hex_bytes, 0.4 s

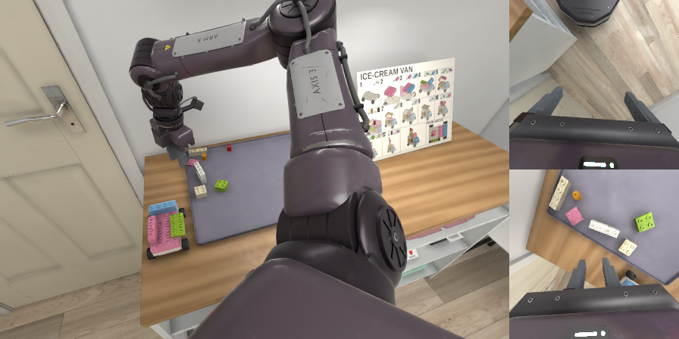R -218 437 508, -8 99 6, 80 10 -59, 28. L -441 404 40, 0 100 0, -45 0 -89, 110. Base. Head -63 43. Camera 544, 0 69 73, 100 0 0

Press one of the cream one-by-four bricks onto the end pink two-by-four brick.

A6969488086C856B29BE1800800800800800800000800800800800800
